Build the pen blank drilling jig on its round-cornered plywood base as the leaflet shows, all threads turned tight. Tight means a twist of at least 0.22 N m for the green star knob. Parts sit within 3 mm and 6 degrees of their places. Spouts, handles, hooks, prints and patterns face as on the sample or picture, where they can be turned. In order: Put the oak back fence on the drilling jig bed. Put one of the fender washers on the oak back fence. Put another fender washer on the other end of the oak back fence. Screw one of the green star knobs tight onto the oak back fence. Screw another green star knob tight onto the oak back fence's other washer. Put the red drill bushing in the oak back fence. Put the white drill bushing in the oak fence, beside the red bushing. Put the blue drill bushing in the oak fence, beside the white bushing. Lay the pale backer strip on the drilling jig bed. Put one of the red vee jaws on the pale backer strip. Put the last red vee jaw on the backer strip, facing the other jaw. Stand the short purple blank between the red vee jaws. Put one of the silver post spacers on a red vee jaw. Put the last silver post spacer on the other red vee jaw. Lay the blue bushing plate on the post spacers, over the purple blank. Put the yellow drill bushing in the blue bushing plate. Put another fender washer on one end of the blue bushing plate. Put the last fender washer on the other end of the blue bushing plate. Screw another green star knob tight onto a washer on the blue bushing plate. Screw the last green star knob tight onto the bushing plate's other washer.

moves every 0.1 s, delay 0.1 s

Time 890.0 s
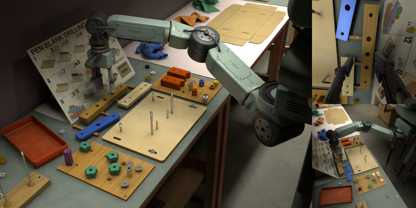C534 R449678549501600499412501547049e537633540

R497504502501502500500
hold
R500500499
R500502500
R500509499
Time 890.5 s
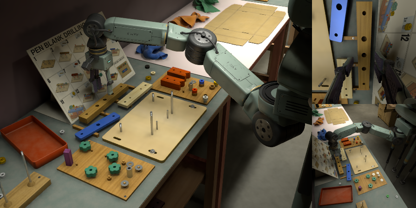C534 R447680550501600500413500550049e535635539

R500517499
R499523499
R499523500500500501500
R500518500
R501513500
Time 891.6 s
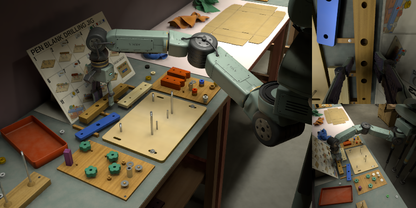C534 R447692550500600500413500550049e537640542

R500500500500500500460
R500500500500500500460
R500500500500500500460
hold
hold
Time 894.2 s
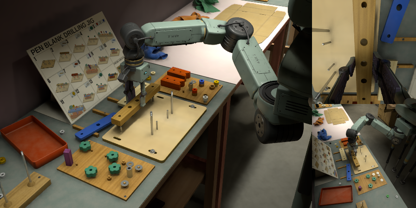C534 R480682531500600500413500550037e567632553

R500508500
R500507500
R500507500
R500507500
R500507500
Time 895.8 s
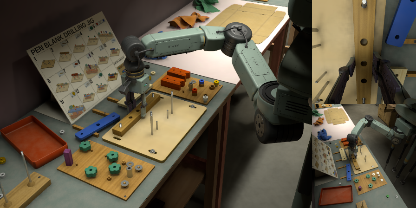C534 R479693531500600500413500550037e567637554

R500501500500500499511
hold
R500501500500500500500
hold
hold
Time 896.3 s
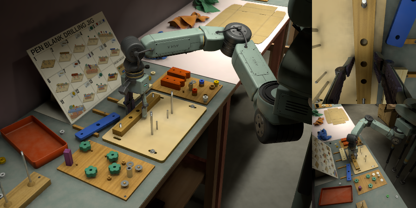C534 R479693531500600500413500550048e566637554

hold
R501494501
R502484502500502500500
R508477509500509500500
R518475520500520500500
R528479530500530500500
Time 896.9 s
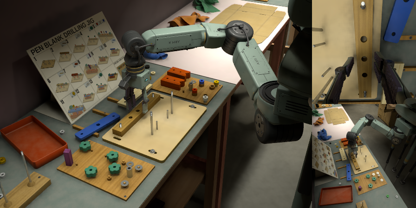C534 R481687533500600500416500555048e568634554

R533488535500536500500
R535496537500538500500e537501503
R536499537500538499500e535509504
R536500538500539499500
R535500538500539500500
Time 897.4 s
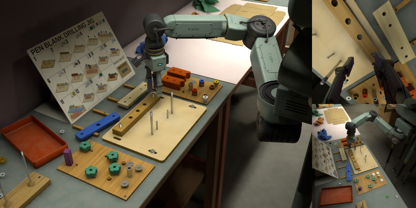C534 R498681551500600500467500594048e588631555

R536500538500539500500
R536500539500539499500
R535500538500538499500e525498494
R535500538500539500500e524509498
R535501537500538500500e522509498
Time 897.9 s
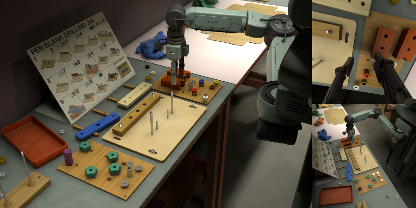C534 R517681573500600499539500592048e605630552

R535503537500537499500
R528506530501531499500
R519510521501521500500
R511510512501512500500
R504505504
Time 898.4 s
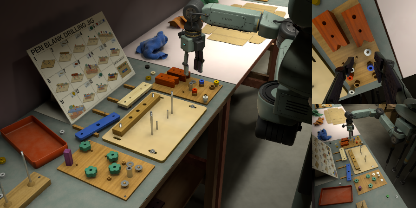C534 R533684590500600499585501553048e614632550

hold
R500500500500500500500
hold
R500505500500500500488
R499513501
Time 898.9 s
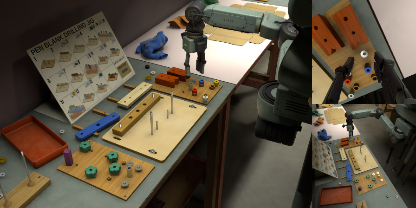C534 R534685591500600500587501550048e615632550

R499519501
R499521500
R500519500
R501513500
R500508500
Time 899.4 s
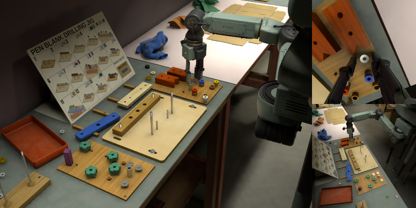C534 R534694591500600500587500550036e615636552

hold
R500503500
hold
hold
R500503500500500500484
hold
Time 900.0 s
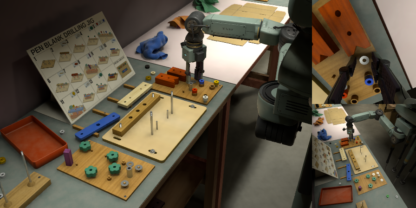C534 R534695591500600500587500550036e615637552

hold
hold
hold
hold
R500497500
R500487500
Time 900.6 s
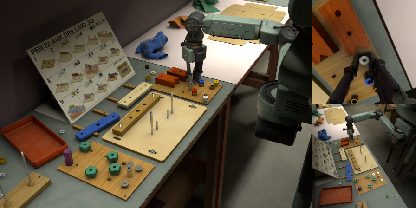C534 R534695591500600500587500550022e615637552

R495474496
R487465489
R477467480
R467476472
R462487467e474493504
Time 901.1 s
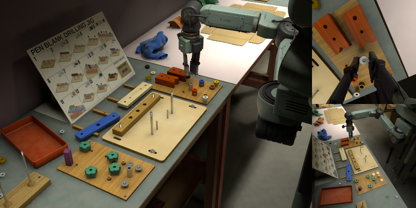C534 R529682587500600500587500550022e612630550

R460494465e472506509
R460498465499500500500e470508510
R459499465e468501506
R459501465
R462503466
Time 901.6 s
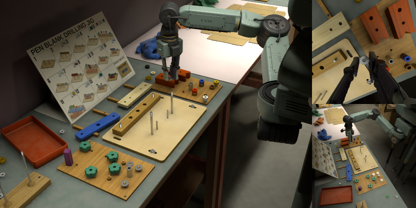C534 R507678568500600500587500550022e596630554

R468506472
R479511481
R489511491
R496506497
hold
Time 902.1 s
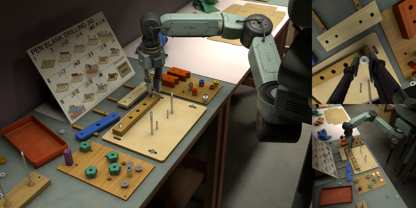C534 R493683555500600500587500550022e583630554

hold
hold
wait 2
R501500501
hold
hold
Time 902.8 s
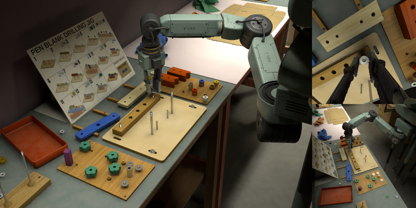C534 R493683555500600500587500550022e583630554

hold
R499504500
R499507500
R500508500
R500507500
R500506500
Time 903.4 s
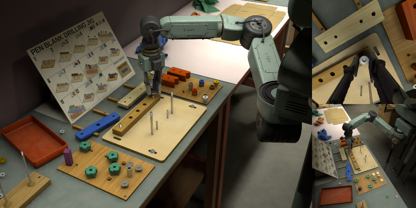C534 R493685555500600500587500550022e583631554

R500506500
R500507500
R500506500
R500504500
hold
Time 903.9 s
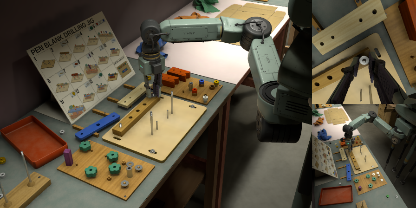C534 R493689555500600500587500550022e583632555

hold
R500500500500500500513
hold
hold
hold
hold
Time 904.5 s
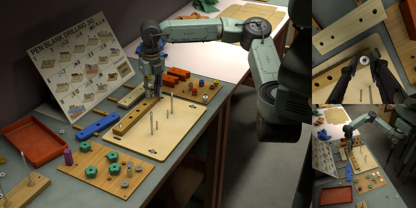C534 R493689555500600500587500550034e583632555

hold
R500495500
R500484500
R499471496500499500500
R498460489500497500500
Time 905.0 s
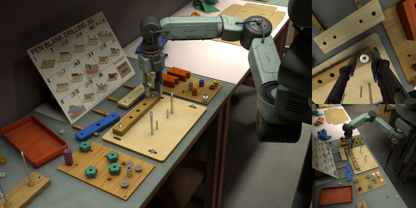C534 R493684555500600500587500550035e583631555

R496460478500495500500e492485493
R493467465500492500500e486497498
R491479455500490500500e482502500
R489491450500488500500
R490498449500488499500
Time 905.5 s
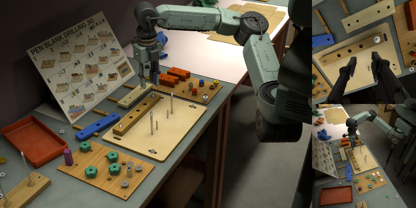C534 R490667538500600500579500561035e578626552

R490499448500488499500
R489500448499488500500
R489500448499488500500
R490500447499488500500e468505494
R490500448500488500500e463512494
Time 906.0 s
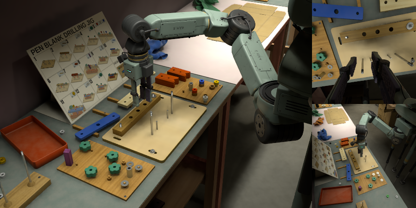C534 R484667509500600500563499578035e566623548

R489500449500488500500e463507490
R489500448499488500500
R490503448499488500500
R490510449499488500500
R491521456500490501500
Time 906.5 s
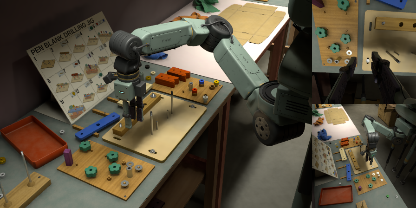C534 R479668481501600500543500590035e546625541

R493533468500493501500
R496536480499495500500
R498530491
R500520497
R500509499
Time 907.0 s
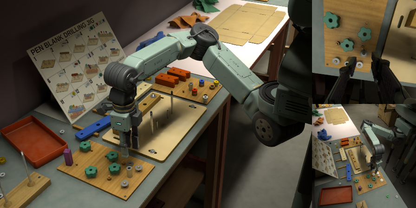C534 R477684468501600500534500594035e535629536

R500502500
hold
hold
R500509500
R500518500
R500522500
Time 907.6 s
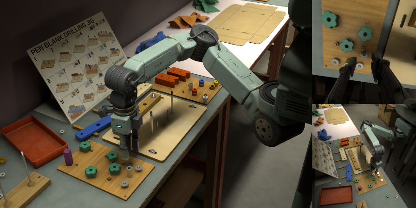C534 R477686468500600500534500594035e535631537

R500520500
R501516500
R500510500
R500505500
hold
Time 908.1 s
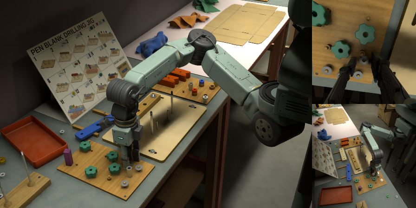C534 R477695468500600500534500594035e534635538

R500503500500500500500
hold
R500503500500500500490
R500503500500500500490
R500503500500500500490
R500503500500500500490
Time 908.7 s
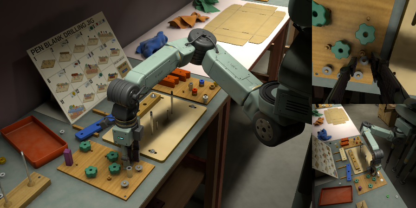C534 R477695468500600500534500594030e534635538

hold
hold
R500501501
R500492501e500500500
R499480502
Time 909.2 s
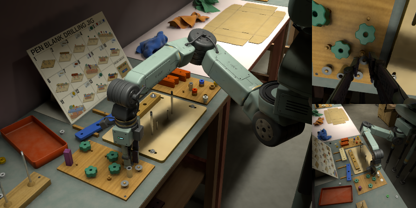C534 R477695468500600500534500594022e534635538

R497467509
R495461519
R493469533
R490481543
R487491550
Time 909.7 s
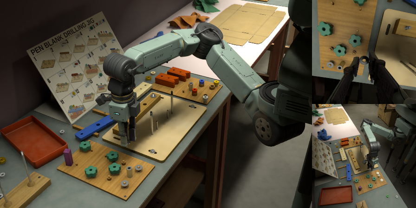C534 R474679479500600500534500594022e539630539

R487498552
R488503550
R488507548
R492511533
R495513520
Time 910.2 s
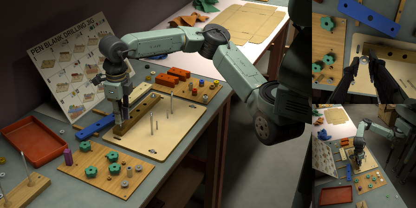C534 R467680505500600500534500594022e546634546

R497509508
R499504502
hold
hold
R500503500
